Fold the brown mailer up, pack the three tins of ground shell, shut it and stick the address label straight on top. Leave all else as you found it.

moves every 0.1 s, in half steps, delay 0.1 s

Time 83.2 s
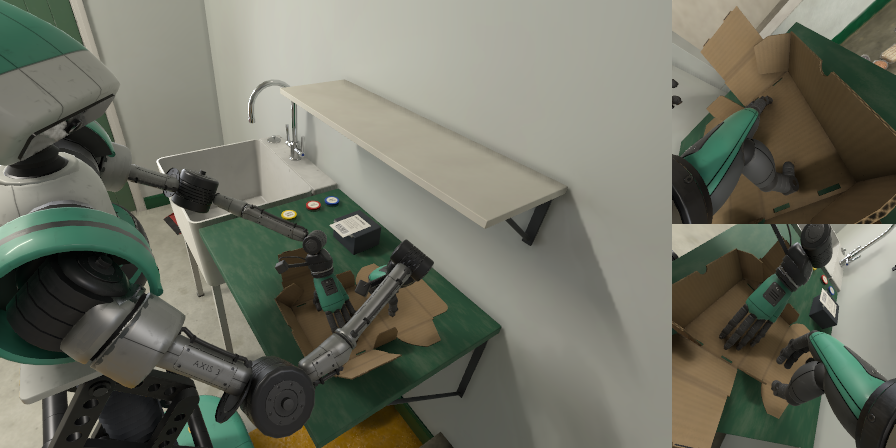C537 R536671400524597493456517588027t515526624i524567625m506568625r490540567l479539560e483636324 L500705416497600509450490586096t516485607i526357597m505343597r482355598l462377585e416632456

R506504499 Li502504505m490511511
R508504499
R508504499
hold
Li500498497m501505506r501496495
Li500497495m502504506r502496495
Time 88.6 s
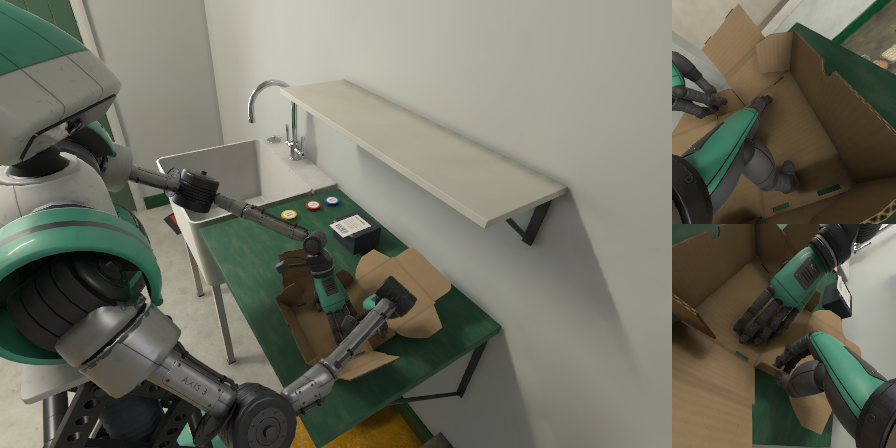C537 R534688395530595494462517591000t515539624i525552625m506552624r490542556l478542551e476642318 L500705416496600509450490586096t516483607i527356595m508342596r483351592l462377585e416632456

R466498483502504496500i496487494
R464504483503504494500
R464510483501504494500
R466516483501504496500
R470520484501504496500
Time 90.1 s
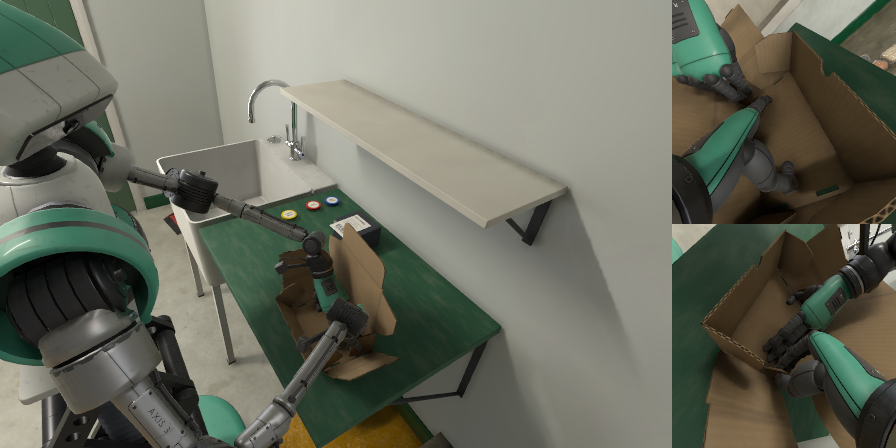C537 R519693389541591497470517594000t514539623i522552625m507552623r490543556l478542551e464647300 L500705415496600509450490586096t515483606i527356595m507342596r483351592l462377585e416632455

L495516507505502507500
L493502511503504506500
L490482517501504504500i500501502m499504505r500504505
Ri498485493 L490460519500500502500m501504505
L485442520496498499500m503502502
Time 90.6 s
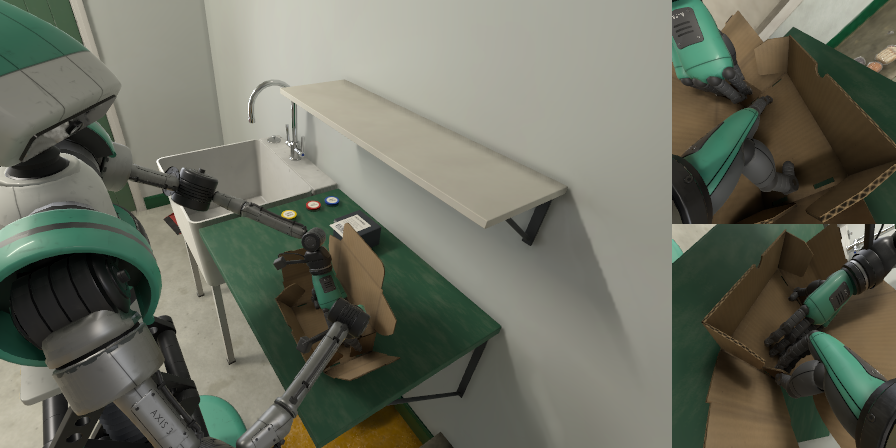C537 R519693389540592497470517594000t514539623i522552625m507552623r490543556l478542551e464647300 L498703417496600509453490588096t516484607i527356596m503347602r483353595l462377585e415632458

L484430518490496497500m501501501
L479424522489494494500m500501500
L477418523487492494500m499499499e455480555
L472410527485492494500e450476556
L472410527485494492500
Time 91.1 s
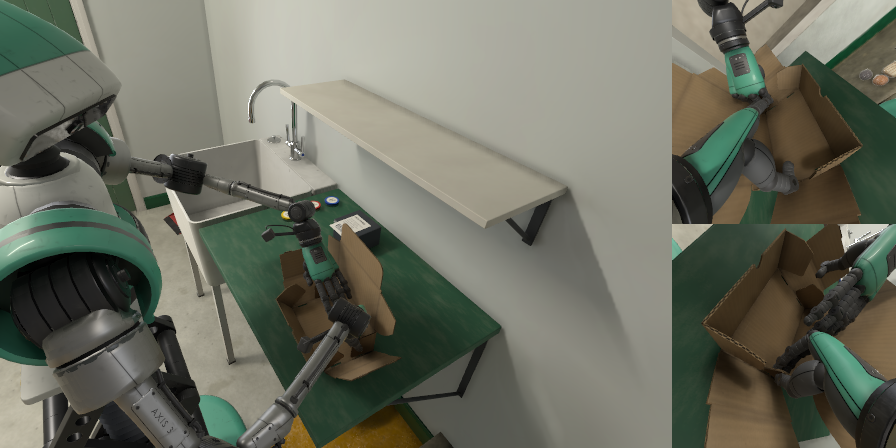C537 R519693389540592497470517594000t514539624i525551625m507552623r490543556l478542551e464647300 L493683422501600500448500586096t516484607i527357597m504347602r483355597l462377585e406628470

L481442520
L493478509496500499500
L502500500498500502500
hold
hold
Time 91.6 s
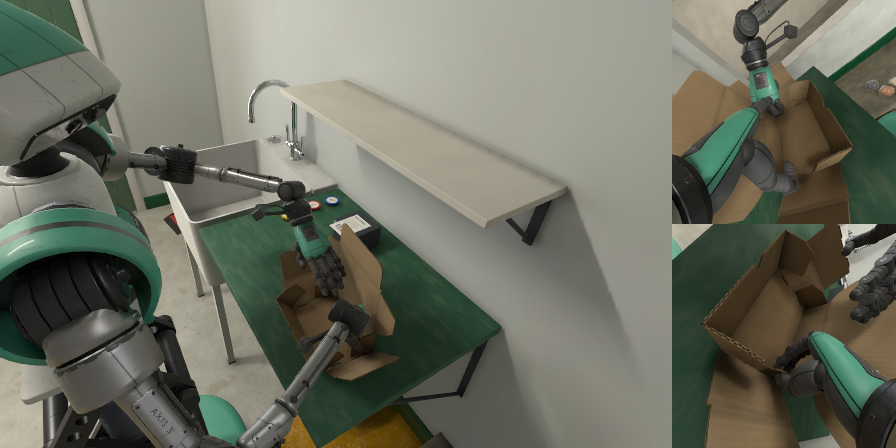C537 R519693389540592497470517594000t514539624i525551625m507552623r490543556l478542551e464647300 L489673425504600494447507584096t516484607i527357597m504346602r483355597l462377585e399625477

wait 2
Lt501502504i499505505m500503503r500502502
Lt503509512i499512512m501513512r500520515l501507507
Lt500518516i498527522m502530520r503572519l508541519
Rt506530485i495485492 Lt496524512i498527520m502535519r507599486l515575502
Lt497519503m501534512r507579457l515573473
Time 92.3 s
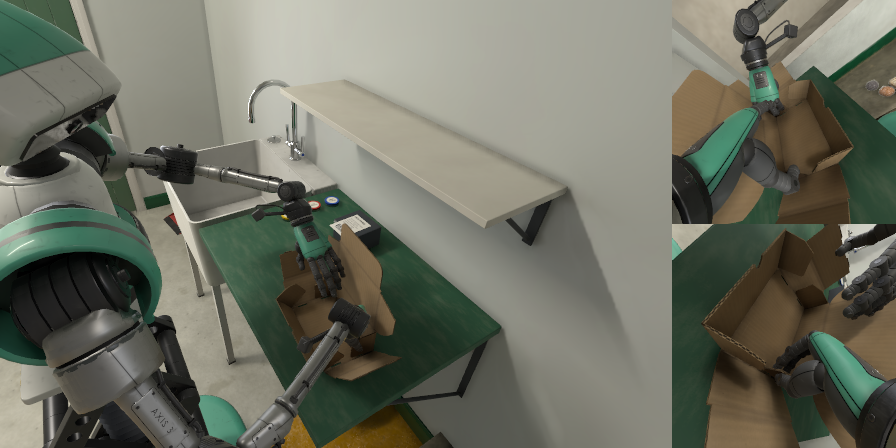C537 R519693389540592497470517594000t514539624i525551625m507552623r490543556l478542551e464647300 L489673425504600494447507584096t518493620i526368609m505359614r483380614l464388595e399625477

Lt498510498i499515507r505536450l510544460
Ri502487494
Lt500502499r500501491l501502490
L500502500500494500500
Rt505530485i496486493 L484502500505468493500l500500498
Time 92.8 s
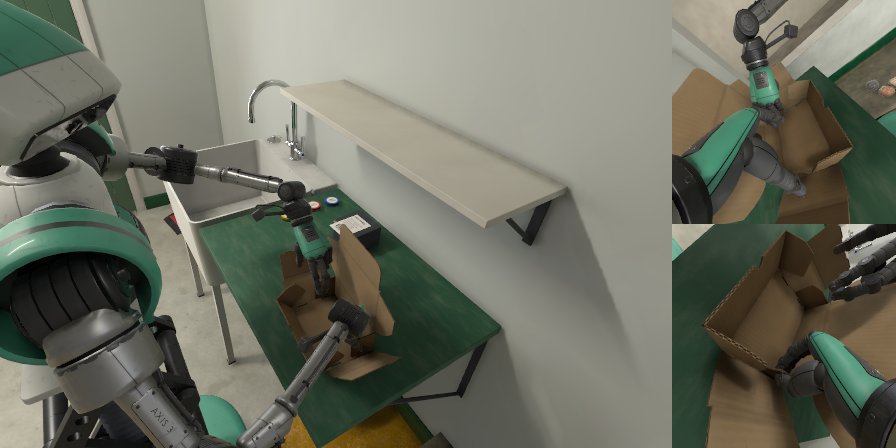C537 R519694389540592496470517594000t515539624i524551625m507551623r490543556l478542551e464647300 L489673425504600494447507584096t514512623i524394624m506393625r490459567l479461564e399625477

L466504500512440485500l500500498
L456502496512426481500
L461500491511424479500l500500498
L469500488511424479500l500500498
L477500489513426479500
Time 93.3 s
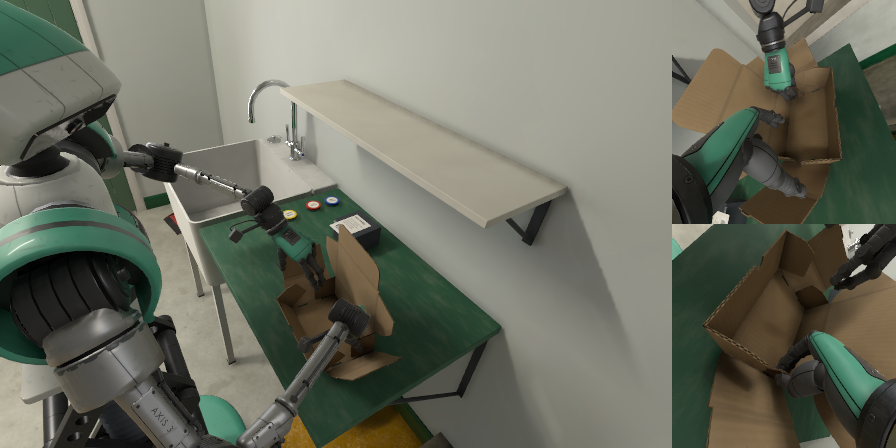C537 R519694390540592496470517594000t514539624i520551625m507552623r490543556l478542551e464647301 L482674425515599507415509552096t515512623i524394624m506393626r490460567l479461561e385628482

L483500490512428481500
L487502492510430483500
L491502493510434485500
L497504494510436485500
L503516492510438487500
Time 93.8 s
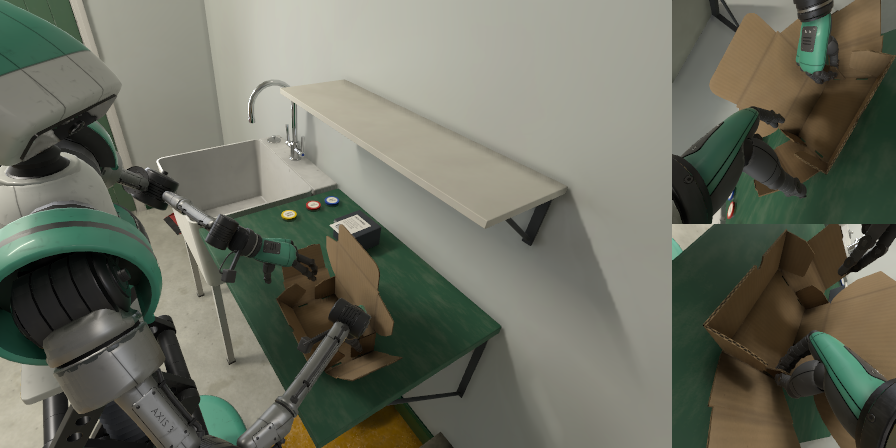C537 R519694389540592496470517594000t514539624i520551625m507552623r490543556l478542551e464647300 L477673423521594526403523495096t515512623i524394624m506393626r490460567l479461560e383643470

Rt505530485i500487494m498489494 L507532489510440487500
L512552483510440487500
L515562478510444487500
Rt505530485m502487492 L512546483507462493500
L505520493
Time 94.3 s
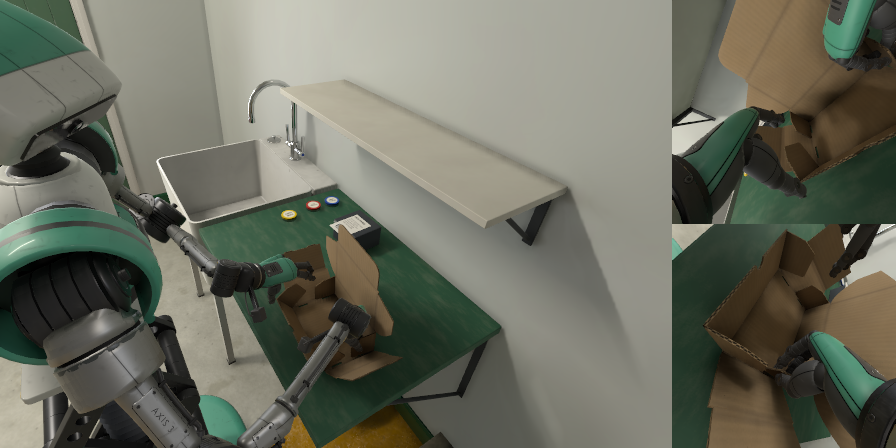C537 R519694390540592496470517594000t514539624i524551625m502552623r490543556l478542551e464647301 L479683420514589543424537447096t515512623i524394624m506393626r490460567l479461560e393655446

Rt503530485i496486493 L502504500
Rm499489494 Le503496506
hold
hold
Rm502487492
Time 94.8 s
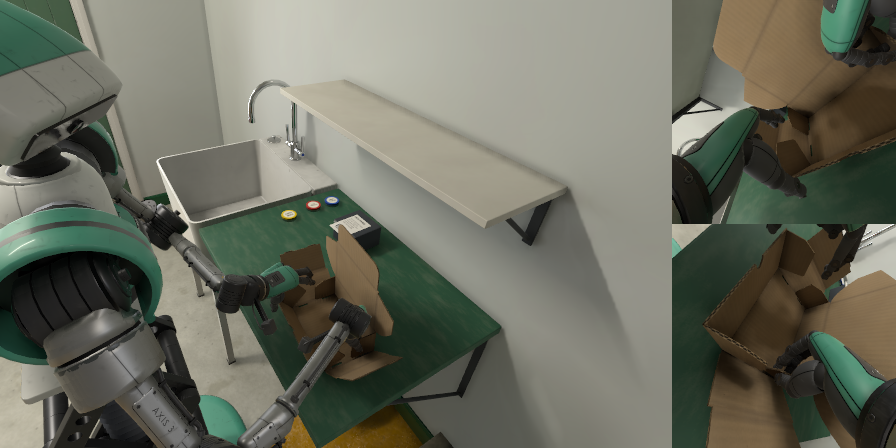C537 R520694389540592496470517594000t515539624i524551625m503552623r490543556l478542551e464647301 L479684420513589544425538445096t515512623i524394624m506393626r490460567l479461560e394654446

Rm503486491
hold
Ri495485493m501487493 L500498500
hold
hold
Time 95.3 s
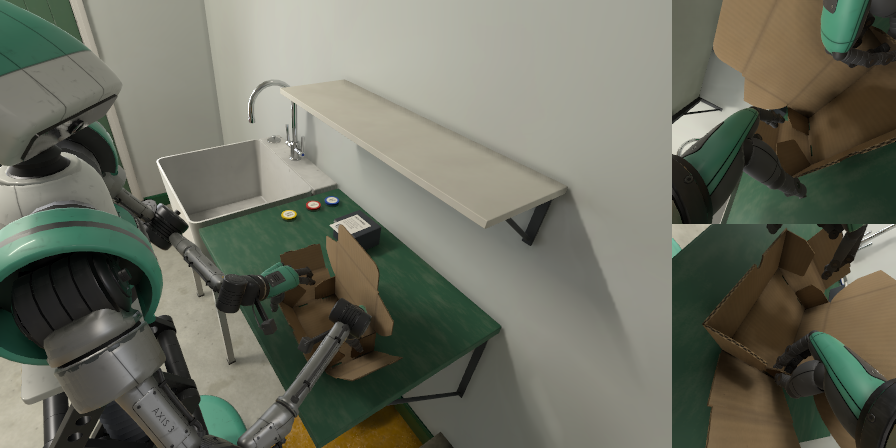C537 R520694389540592496470517594000t515539624i525551625m505551623r490543556l478542551e464647301 L479684420513589544425538445096t515512623i524394624m506393626r490460567l479461560e394654446

Ri492485492
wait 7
Ri493484492
hold
hold
hold
Ri496485492
hold
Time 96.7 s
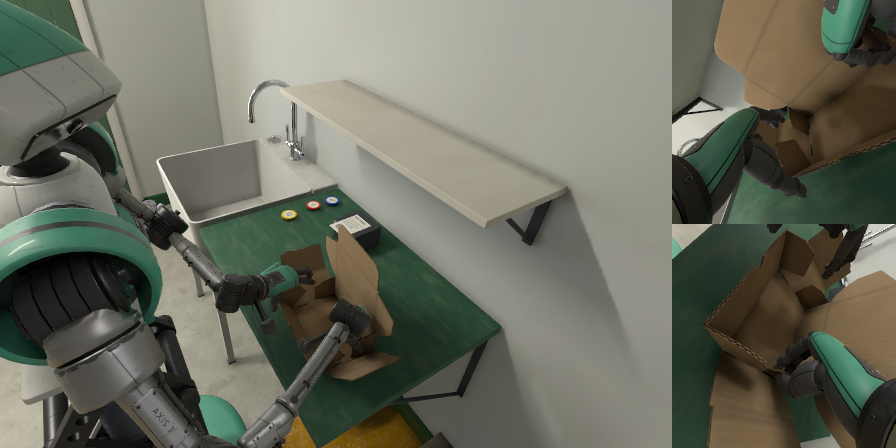C537 R519694389540592496470517594000t514538624i524550625m504551623r490543556l478542551e464647301 L479684420512589544425538445096t515512623i524394624m506393626r490460567l479461560e394654446

hold
Ri500488494m501487492
hold
hold
Rt504530485i496484492
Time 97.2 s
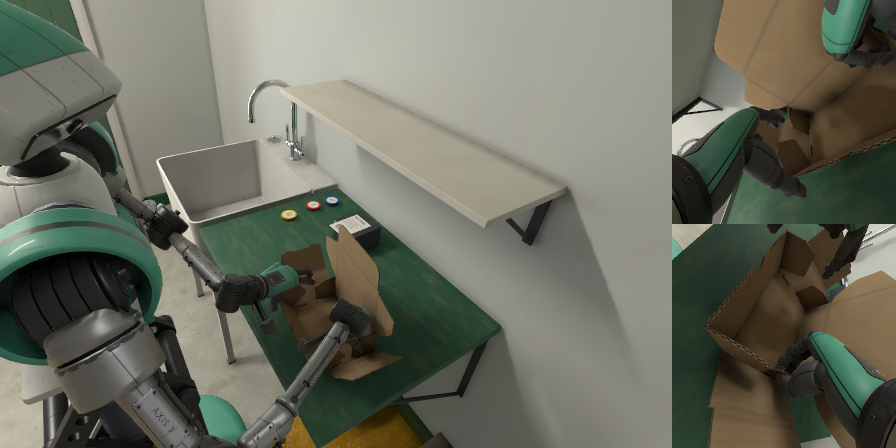C537 R519694389540592496470517594000t513539623i523551624m504551623r490543556l478542551e464647301 L479684420512589544425538445096t515512623i524394624m506393626r490460567l479461560e394654446

hold
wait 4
L515502508498500502500
L528504518496500503500
L535504525495498505500
L533504524493498507500
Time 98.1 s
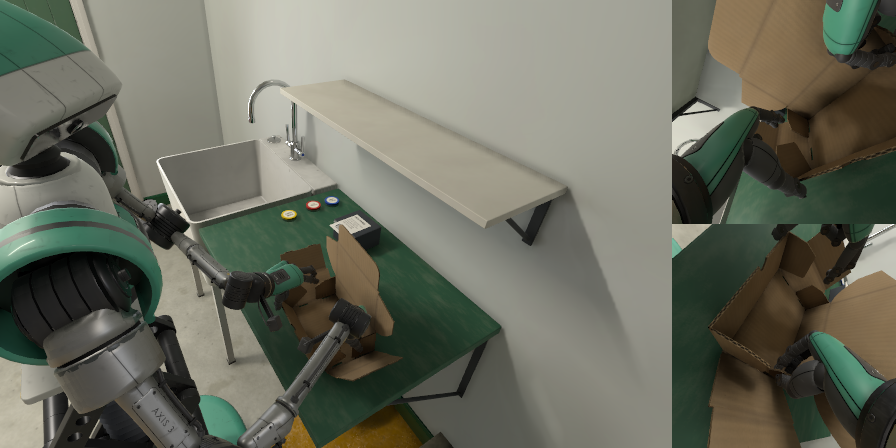C537 R520694389540592496470517594000t514539623i523551624m504551623r490543556l478542551e464647301 L483685423510590542425535444096t515513622i524394624m506393626r490460567l479461560e396653446

L531502524491500511500
L529502524490500513500t501499501
L522506519490500515500
L515510512488500515500
L509512507488500515500t501497501
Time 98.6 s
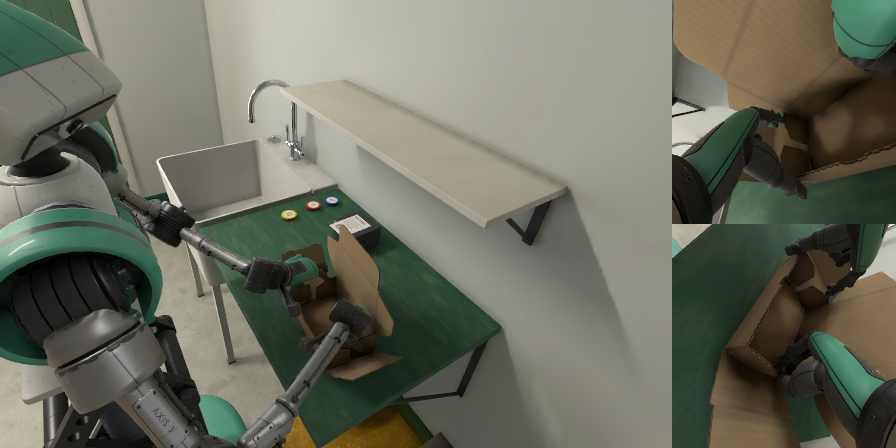C537 R520694389540592496470517594000t514539623i523551624m504551623r490543556l478542551e464647301 L488686427501594535422522442096t515514622i524394624m506393626r490460567l479461560e399652446

L507512505488500515500
L506512503488500517500
L505518505488500517500
L503520506492500513500t500499500
Li503504502
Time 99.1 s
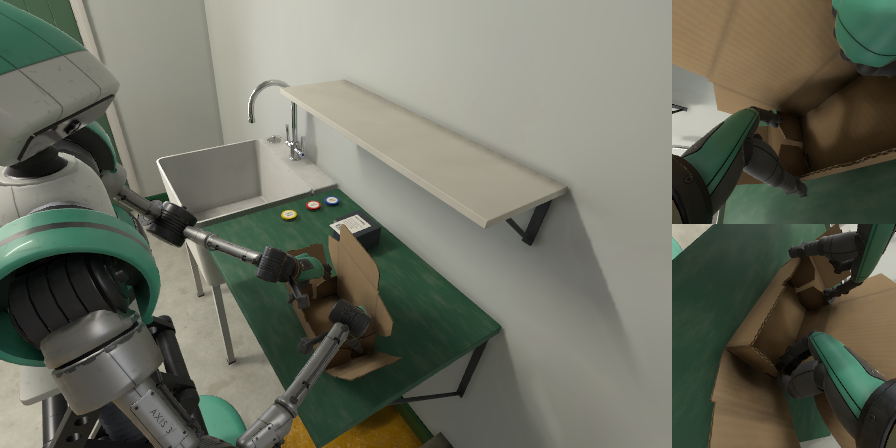C537 R519694389540592496470517594000t513539623i523551624m504552623r490543556l478542551e464647301 L489686426492596527420510441096t516512623i520391623m506393626r490460567l479461560e401651445

hold
L501520508495498509500t500500499i504505502
Lt500499499i504506502
Lt500498500m501501500
Lt500496501i505507502
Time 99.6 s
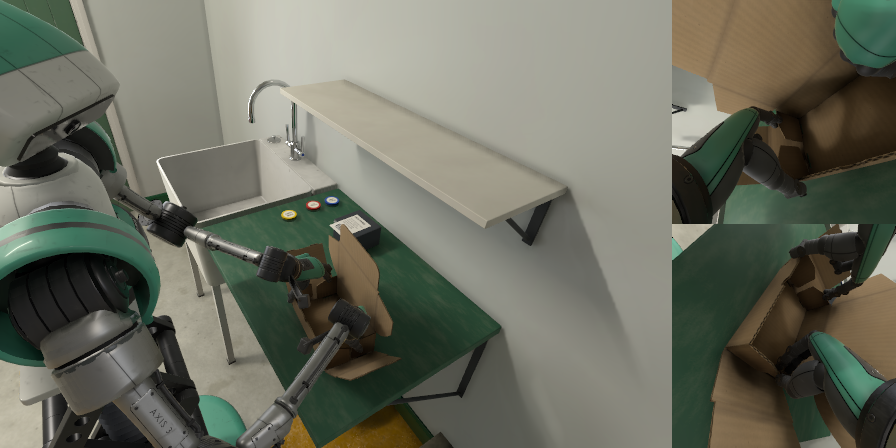C537 R519694389540592496470517594000t513539623i523551624m504552623r490543556l478542551e464647301 L489686426491596527420510441096t516511622i520391623m506393626r490460567l479461560e402651444

Li505507503
L499522508i506508503m501500499
Li506509503
L499516504502500502500i507509503e499498506
L501488496514500482500i501497499m501500500
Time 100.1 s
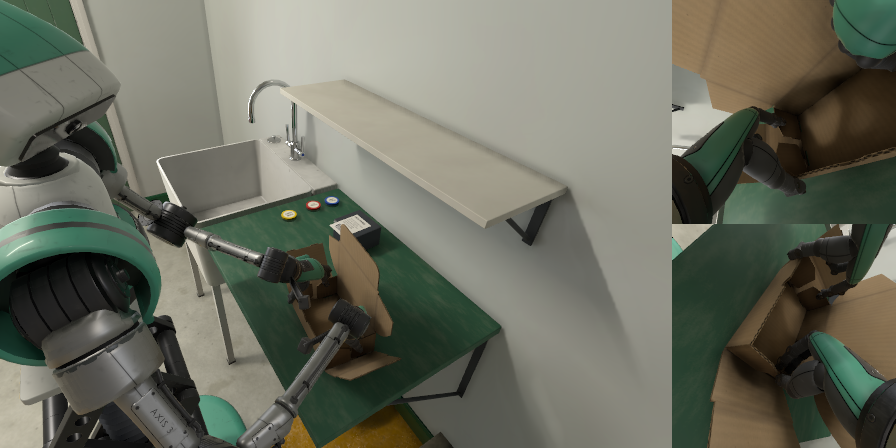C537 R519694389540592496470517594000t514539623i523551624m504551623r490543556l478542551e464647301 L489689427489596526420507440095t515508623i526402627m506394625r490460567l479461560e401651444

L495478489520500472500i498492498
L495486491512500481500i497491498
L500496498502500496500m499500500
L504504501495500505500
L506508501493500511500
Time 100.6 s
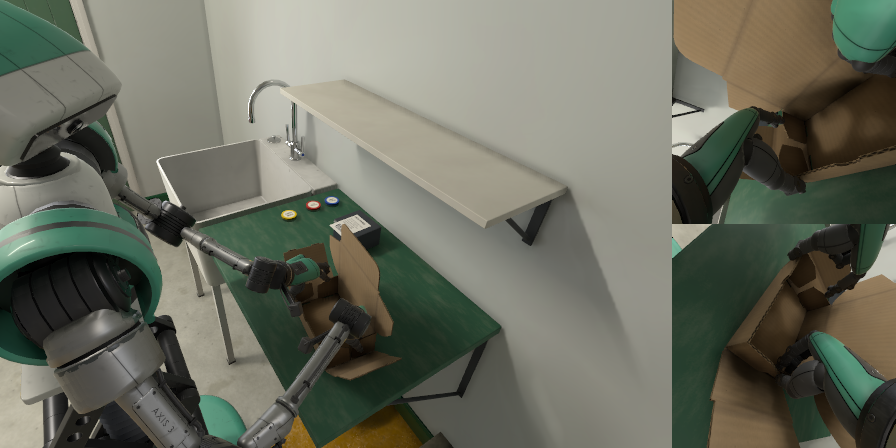C537 R520694389540592496470517594000t514539623i523551624m504551623r490543556l478542551e464647301 L489686427502594535422523442096t515508623i524395625m507394625r490460567l479461560e400651446

Rt503531485 L506512503490500515500t501500500
L505512505488500517500
L505512505488500517500m500500501
L504510502490500513500
L504508501495500507500
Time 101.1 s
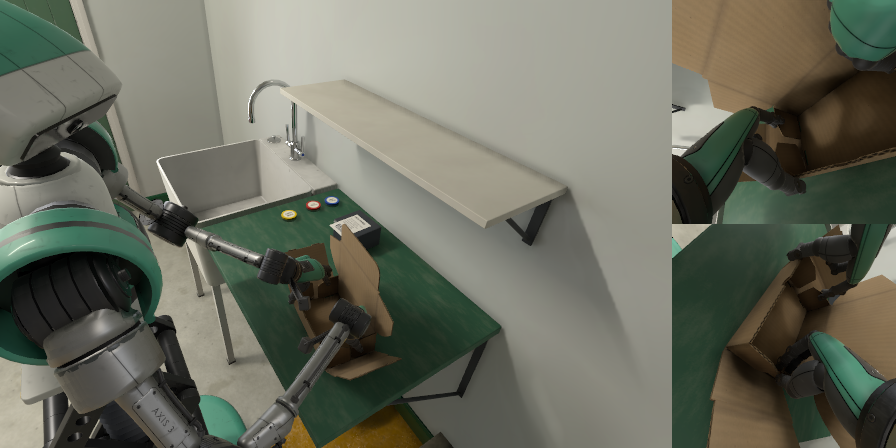C537 R520694389540592496470517594000t513539623i523551624m504551623r490543556l478542551e464647301 L489688427489596527420508440096t516508623i524395625m505393625r490460567l479461560e402651445

hold
Lm502501500
hold
hold
Lm503501500
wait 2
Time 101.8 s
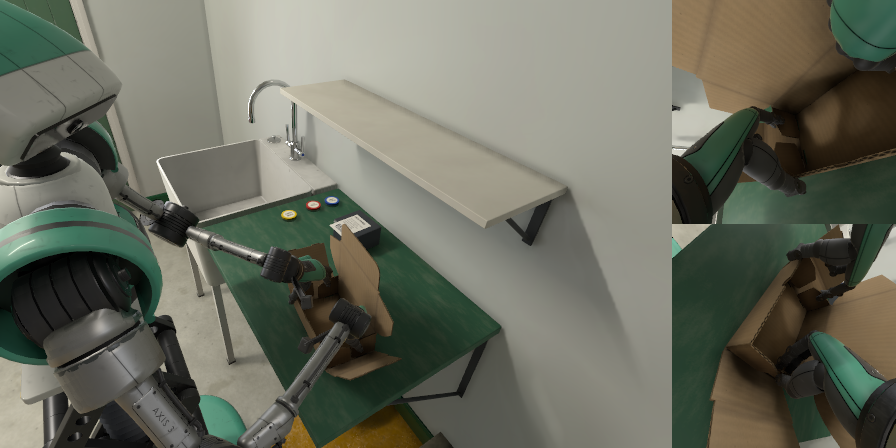C537 R520694389540592496470517594000t513539623i523551624m504551623r490543556l478542551e464647301 L489689427488596525420506440096t516509623i524395625m506393625r490460567l479461560e402650444

L502508500495500505500m502501500
L502514500493500509500
L504512501i500498499
L502510500m502502501
hold
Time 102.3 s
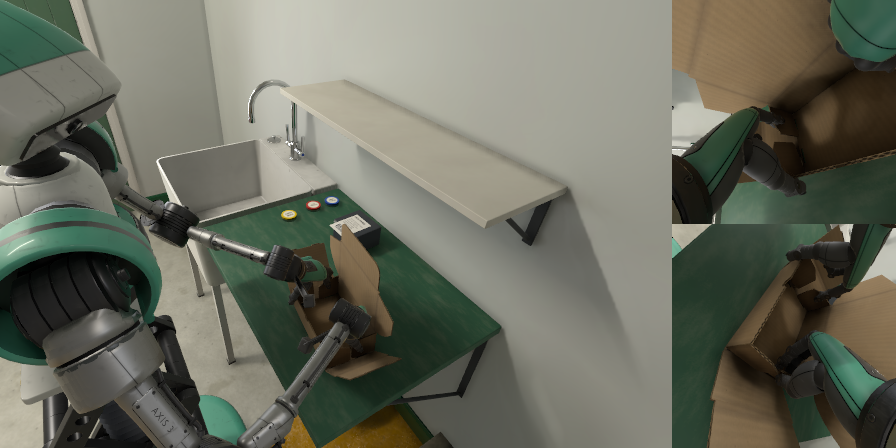C537 R520694389540592496470517594000t513539623i523551624m504551623r490543556l478542551e464647301 L489689427485596523420502440096t515509623i524396625m506393625r490460567l479461560e403650443

Li500497499
Li499496498
Lm503503501
Li499496498
hold
Lm504503501
Li499495498
hold
Li499494497
Lm504504500
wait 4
Li499494497m505504501
hold
hold
hold
Li498493497
Lt501499500
Li498493496
hold
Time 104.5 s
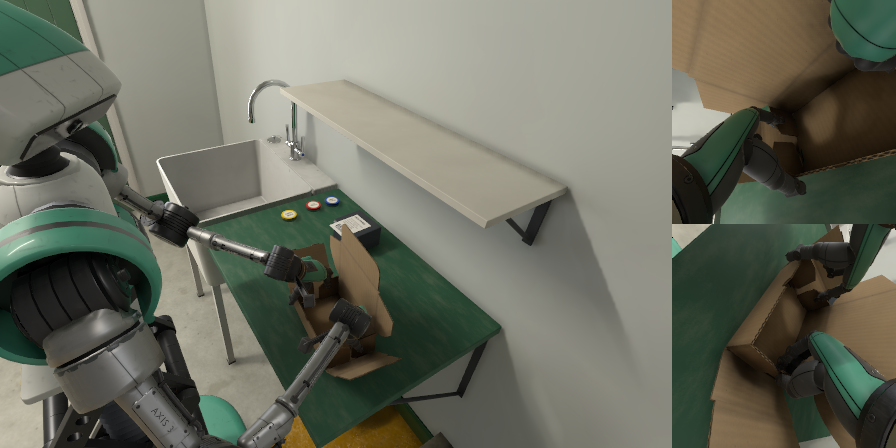C537 R520694389540592496470517594000t513539623i523551624m504551623r490543556l478542551e464647301 L490690427485596522420502440096t516509623i524394624m506393625r490460567l479461560e403650443

Li498493496
hold
hold
Li497492496
Li497492496
Li497492496
Li497492496m505504502
Li497492496
Li497492495
Rt502531484 Lm505505501
hold
Lt500499500
Lm505506500
hold
hold
Li496492496
hold
Lm506504501
hold
hold
Li496493496
hold
hold
Lm506505501
hold
hold
Li496494496
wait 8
Li495494497
hold
Lm506506502
hold
Li495495497
hold
Lm507506501
hold
hold
Lm507506500
hold
hold
hold
hold
hold
Lm507504501
hold
hold
hold
hold
hold
Li495494496
hold
hold
R504506501t502525489i497487494m501489494
R506504501t500510496i499495498m501496498
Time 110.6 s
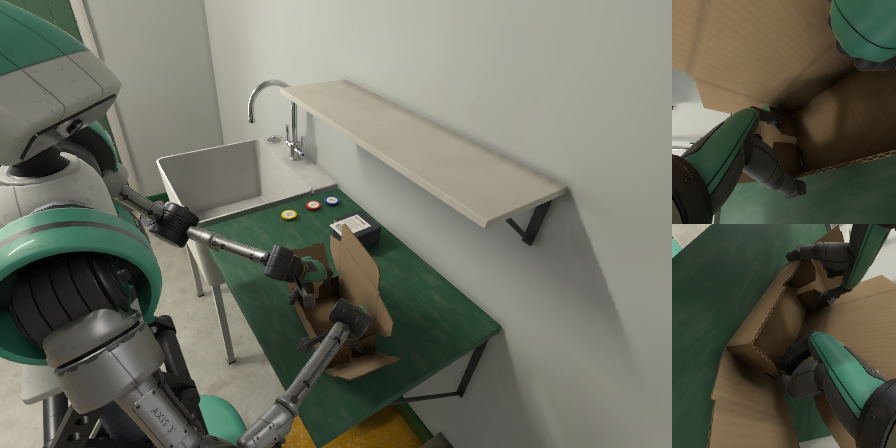C537 R520694389540592496470517594000t513539623i523551624m504551623r490543556l478542551e464647301 L490690427485596522420502440096t516509622i524392624m506394625r490460567l479461560e403650444

Rt500499500i500501500m499500500 Li494494496
Rt499499500m498501500
R502504502t499499500i500502500m499502500
R502500502t500499500i500503500m499503500
R498482500t500496499i500507500m499506500r500499501l500500501
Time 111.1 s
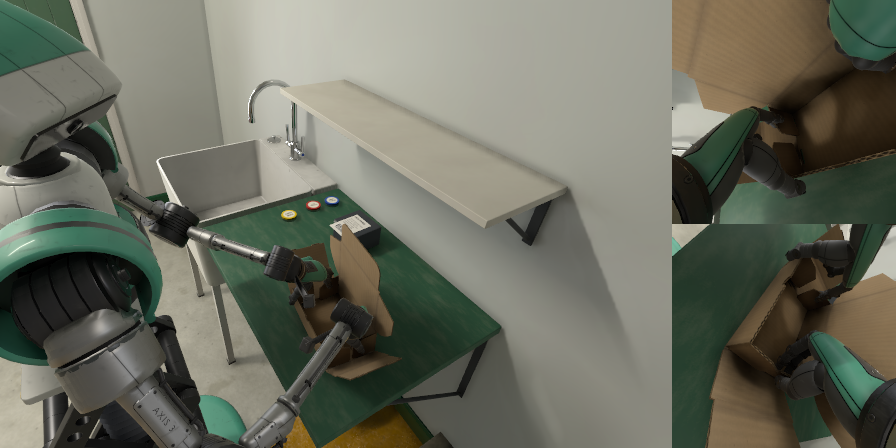C537 R520694389539592496470517594003t513535624i524553625m504554623r490543556l478542551e464647301 L490690427485596522420502440096t515508622i524392623m507394625r490460567l479461560e403650444

R494462497t501489500i500513501m500513502r500498504l500499504
R492450497t501485500i500518501m501518502r500499503l500499503
R491442495502502502500t501482501i500518501m502520502r500498506l501498505 Lm506505500
R492412487507506509500t501487501i500516500m502515501r500499504l500500503
R491386473514508518500r500500504l500500503
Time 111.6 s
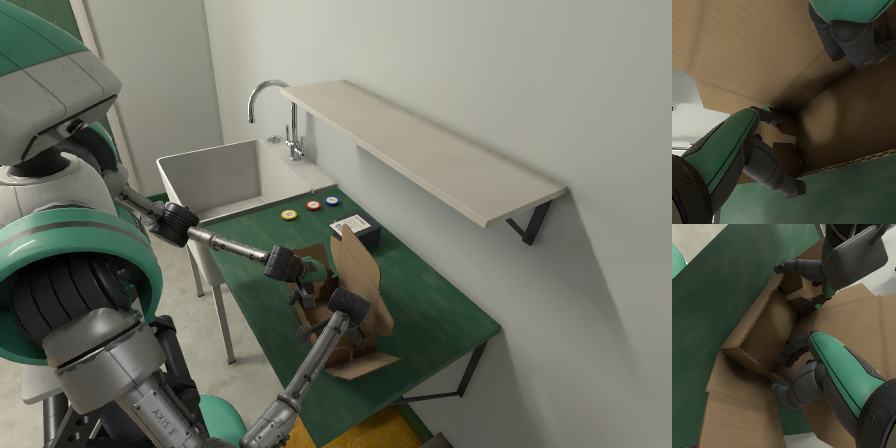C537 R518683388539592496470516594040t514519624i524573626m505574625r490541561l478540555e466645299 L490690427485596522420502440096t515508622i524392623m506394625r490460567l479461560e403650444

R497394459519510525500r500500503l500500502e502478466 Li494495497m506504501
R503428444522508529500e488486464
R514468423526506536500r500500502e473492460 Li493495497
R527492401531502540500r500500502l501500501e465496459 Lt501500501m506504501
R537506386535502543500e467502472
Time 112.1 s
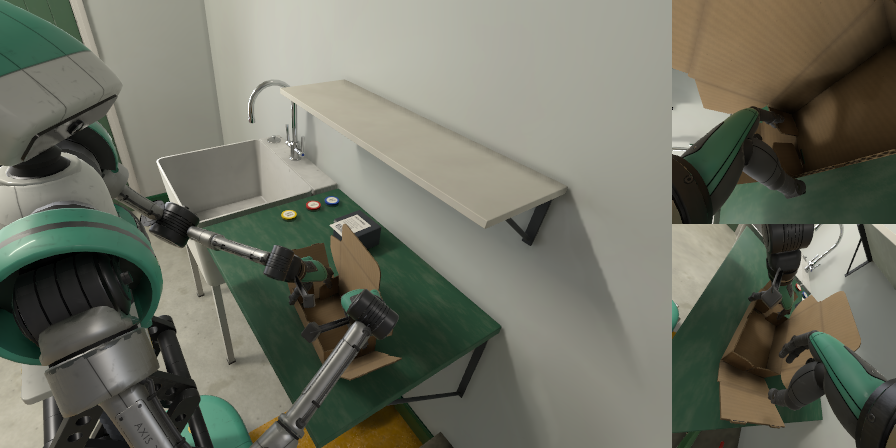C537 R518664375516598512476492597051t515514625i524580625m506580626r490541565l478540558e464640290 L490690427485596522420502440096t515509622i524392623m506394625r490460567l479461560e403650444

R544514379539502541500 L500508502499500504500
R548532381546504532500l500499501
R546554391552506521500
R532576421543508512500 Lt501498500
R518586456528510504500
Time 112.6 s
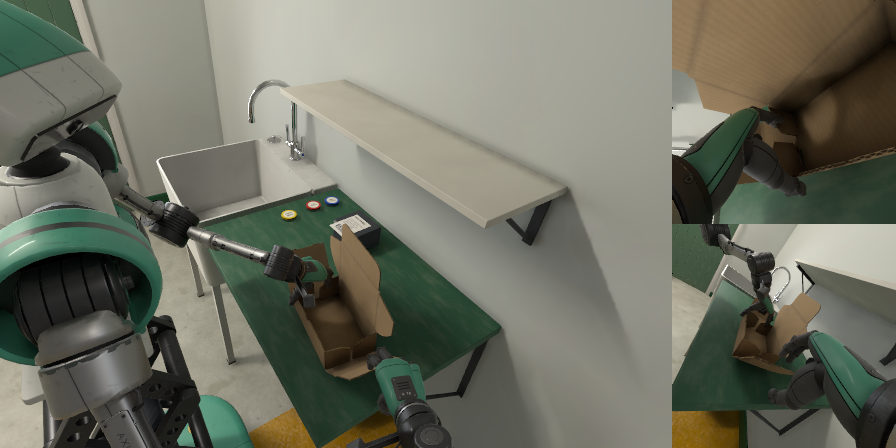C537 R527671348491586550485450585051t515514625i524580625m506580626r490541566l478539560e458643288 L490690427485596522420502440096t515510623i524392623m506394625r490460567l479461560e403650444

R506592485512508502500
R500590498502506500500 Lt501499500
R497574508498504500500
R492552515
R486532532
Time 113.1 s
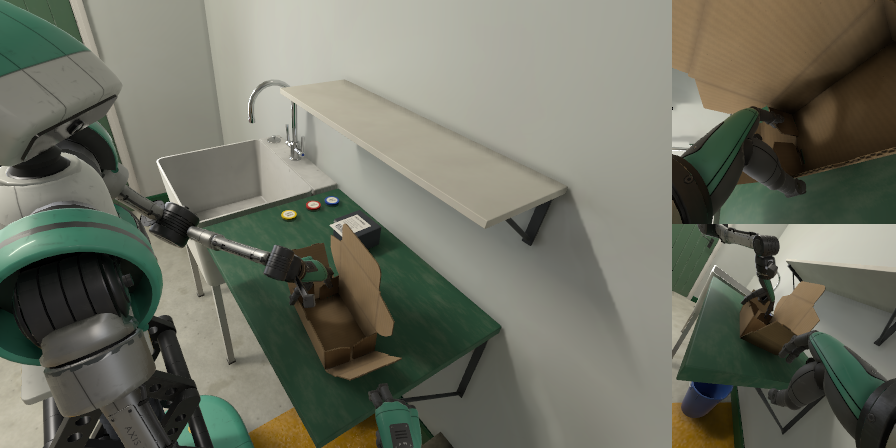C537 R528691346493581558490442581051t515514625i524580625m506580626r490541566l478539560e457648294 L490690427486596522420502440096t516508623i524392623m506394625r490460567l479461560e403650444

R480516548
R480496546506500501500
R485478534514500502500
R488468533520496503500
R487466537522494505500
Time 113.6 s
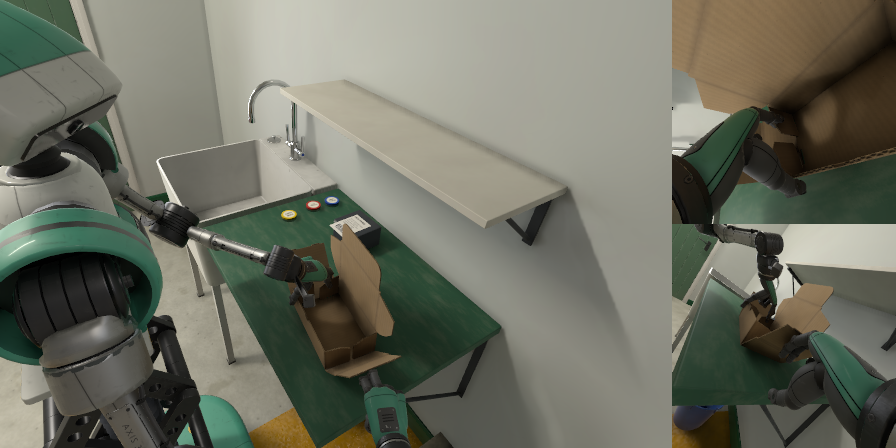C537 R523690356492577563490436576051t515514625i524580625m506580626r490541566l478539560e453652298 L490690427486596522420502440096t516509623i524392623m506394625r490460567l479461560e403650444

R492476527
R496490512506498501500 Lm506503501
hold
Lt500499500
R502502500 Lm506504501
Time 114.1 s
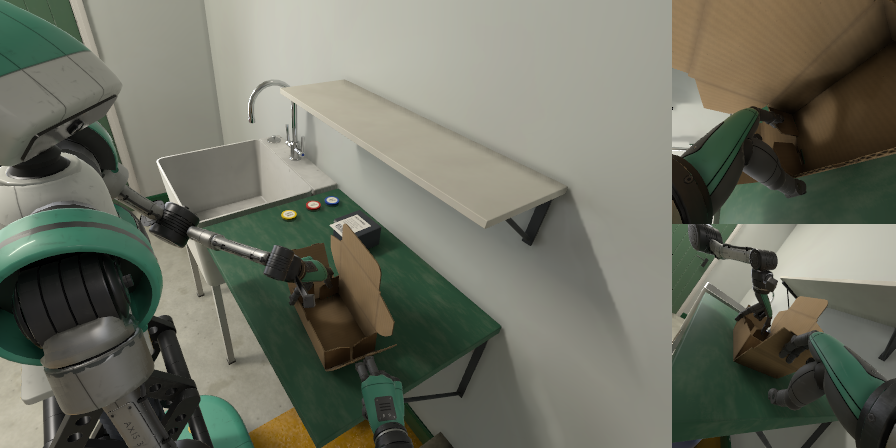C537 R521687360490573568489431572051t515514625i524580625m506580626r490541566l478539560e453653299 L490690427486596522420502440096t516509623i524392623m506393625r490460567l479461560e403650444

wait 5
Lm506505500
hold
hold
hold
Lm506504501
hold
hold
Lm506504501
hold
hold
R495490522506494501500
R486480543512488504500
R483478556512482504500 Li493495497
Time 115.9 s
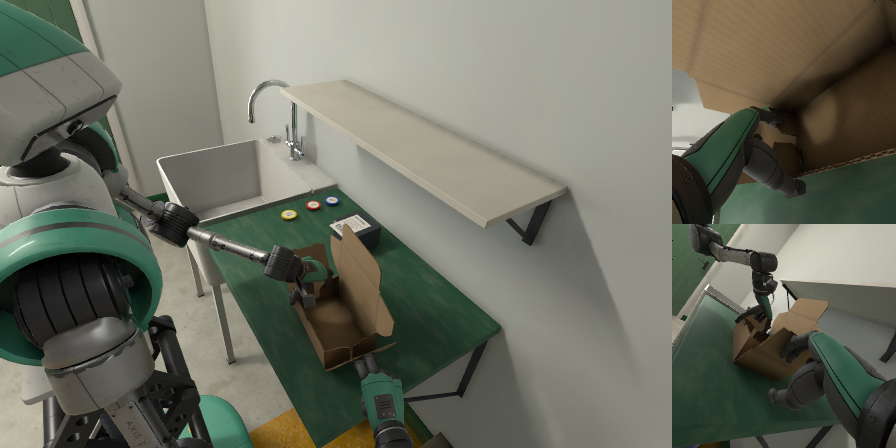C537 R521686362488571570488429570051t515514625i524580625m506580626r490541566l478539560e453653300 L490690427486596522420502440096t516508622i524392623m506394625r490460567l479461560e403650444

R483484554508480503500e521498523
R485488555506480501500
R485492551506482501500
R486494549500482500500
R486496547492484499500
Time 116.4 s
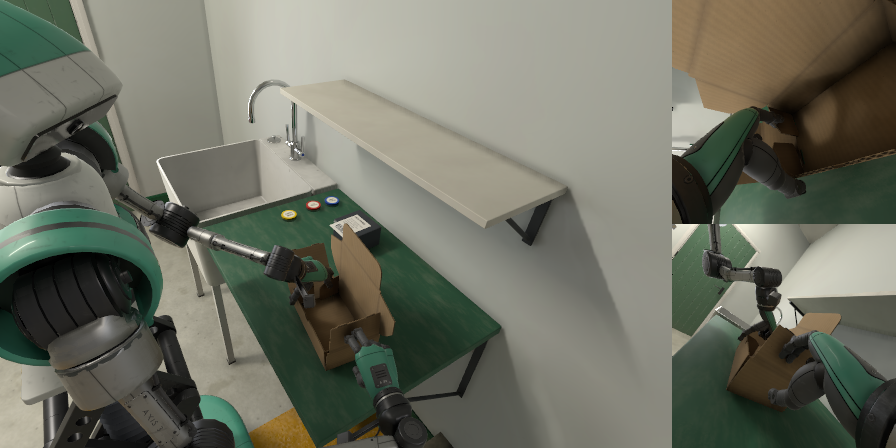C537 R515682377474566570477425562051t515514625i523579625m506580626r490541566l478539560e459653308 L490690427486596523420502440096t516508622i524392623m506393625r490460567l479461560e403650444

R486500543485486494500
R487508541481490491500
R487514537475494489500i501503501
R488516533470498486500m500502500
R489514525466500483500m501503501
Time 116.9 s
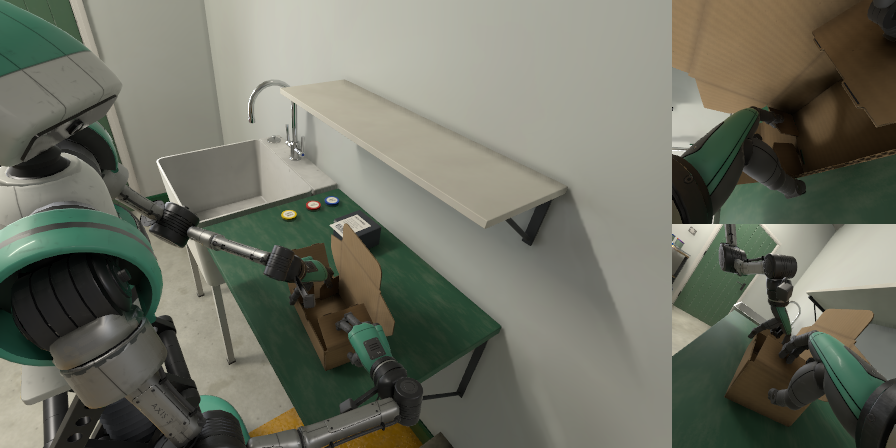C537 R512683385474578557467437571051t515514625i524581626m506578625r490541566l478539560e461652310 L490690427486596523420502440096t515508622i524392623m506393625r490460567l479461560e403650444

R491514519464502483500i500499500
R494514515466500485500m501502501
R496514512469500488500
R499510506481500491500m500501500
hold
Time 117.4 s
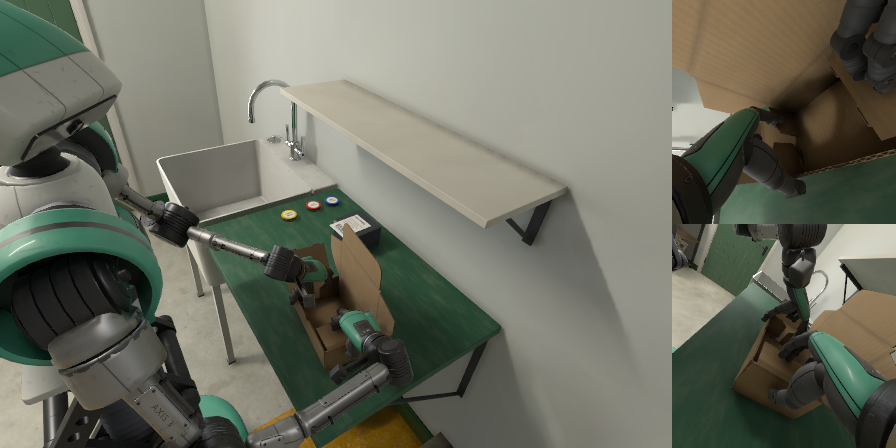C537 R511687388485593533461464585052t515514625i524580626m507582626r490541566l478539560e462651308 L490690427486596522420502440096t516508622i524392623m506393625r490460567l479461560e403650444

Rm499500500
Ri499500499 Lm506505501
Rm499498499
hold
hold
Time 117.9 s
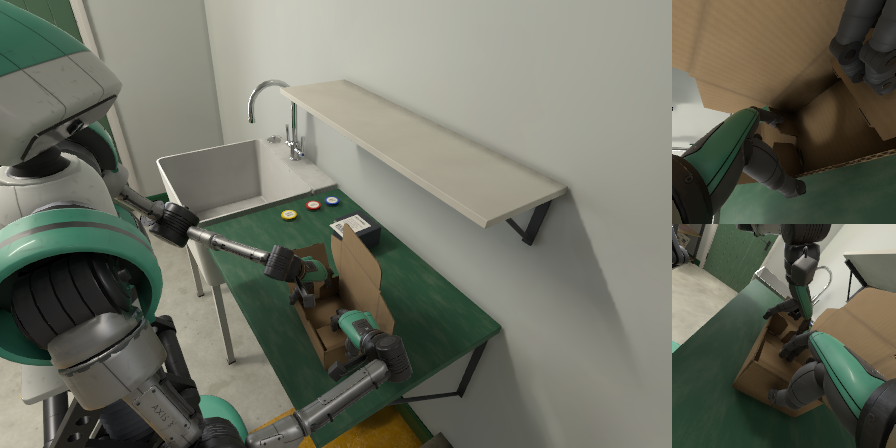C537 R511687388486594531461465585053t515514625i523581625m506582625r490541566l478539560e462651307 L490690427486596522420502440096t516508622i524392623m506393625r490460567l479461560e403650444

Rm500497500
hold
Ri500499500
Rm500497500
Lt501500500
Rm500496500
hold
Li493496497
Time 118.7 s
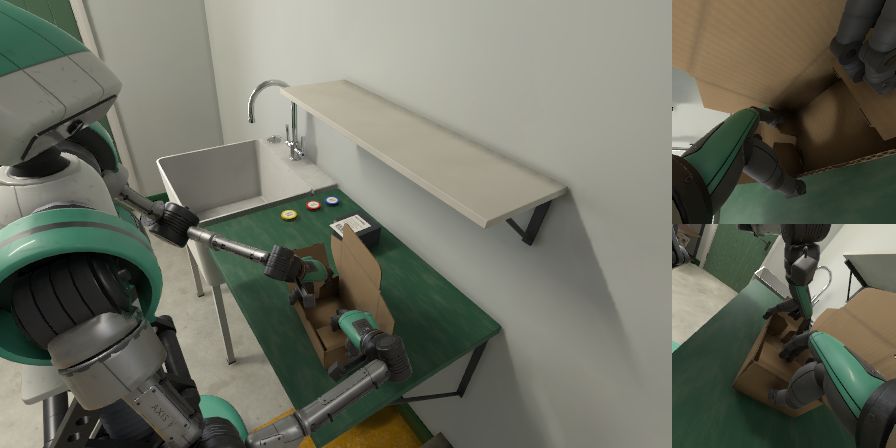C537 R511687388486594532461465585052t515514625i523580625m506581625r490541566l478539560e462651307 L490690427486596522420502440096t516509622i524392623m506393625r490460567l479461560e403650444

hold
hold
hold
Lm506505501
hold
hold
Rm500498499 Li493495497
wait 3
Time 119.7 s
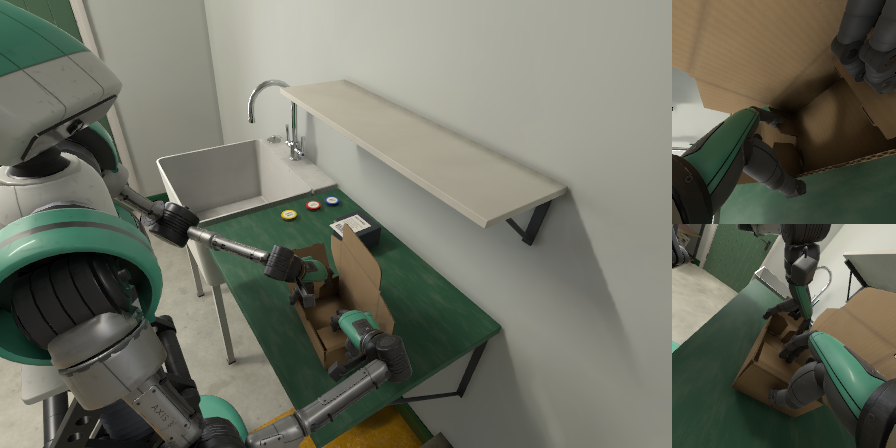C537 R511687388486594532461465585051t515514625i523580625m506580625r490541566l478539560e462651307 L490690427486596522420502440096t516509622i524392623m506394625r490460567l479461560e403650444

Rm500499500
hold
hold
hold
hold
hold
Rm500500501
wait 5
Lm507505501
hold
hold
hold
Li493495497
hold
Rm500500499
hold
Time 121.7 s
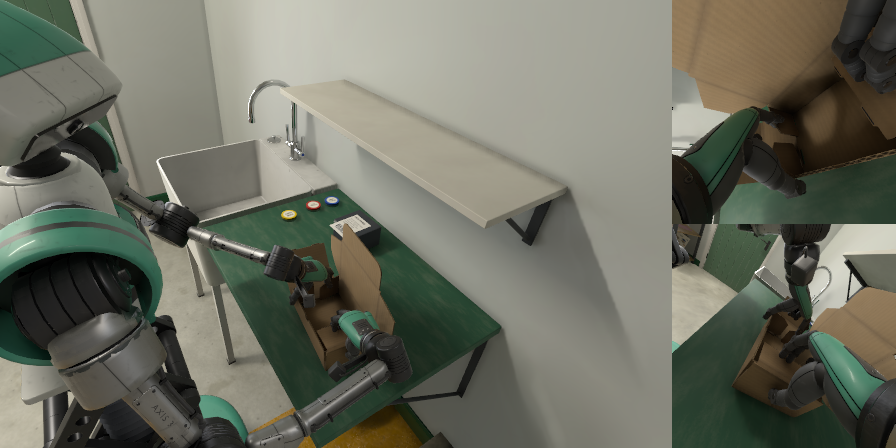C537 R511687388486594532461465585051t515514625i523580625m506580626r490541566l478539560e462651307 L490690427486596522420502440096t516509622i524392623m506393625r490460567l479461560e403650444

hold
hold
hold
Lm506506501
Rm500500501
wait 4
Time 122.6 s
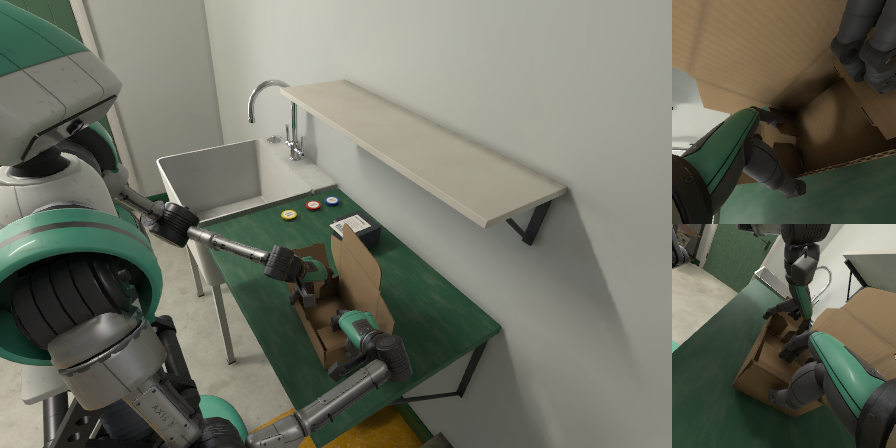C537 R511687388486594532461465585052t515514625i523580625m506581625r490541566l478539560e462651307 L490690427486596522420502440096t516509622i524392623m506394625r490460567l479461560e403650444

hold
R500504502498504484500t500505500i500495501
R498508502496508467500
R496510501495510459500i500500501
R498510502495510461500t500505499i500497499m500497499
R500512502489506472500t500507499i500496499m500496499r500500498l501500499 Lm507505500
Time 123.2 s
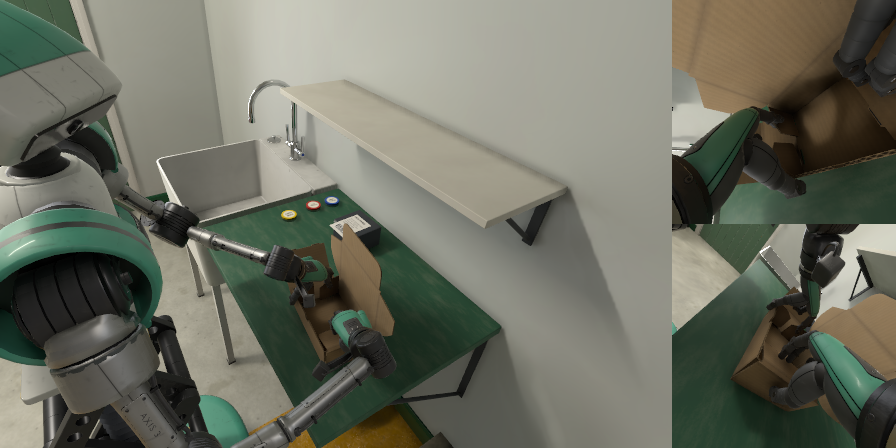C537 R511689388508595530459476588047t515517625i524578626m506581626r490541566l478539560e457652302 L490690427486596522420502440096t516509622i524392623m506394625r490460567l479461560e403650444

R502516500484502484500i500494499m500495499r500500497l501501498
R502516500481500490500 Li493495497
R502514500483500492500t500505499i499495500m500497500r500500498l500501498
R502510500483500492500i499496500l500500499
R504508499485500494500t501505499i500497500m500498500 Lm507504501
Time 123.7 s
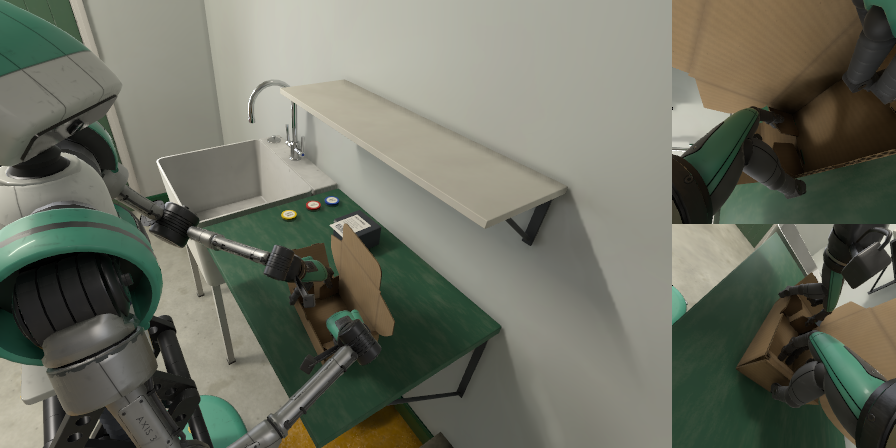C537 R511692387521596517459493591036t515523624i523573625m506575625r490541563l479540557e456651300 L490690427486596522420502440096t516509622i524392623m506394625r490460567l479461560e403650444

R504508499487500494500t501505500i500496500m500498500
R502508498489500494500t501505500m500497500r500500499l500500499
R502506500489500494500i500495500m500497500
R502504500488500496500t500506499i500495499m500496499 Lm507505502
R502502500490500497500t500507499i499494499m500496499r500500499
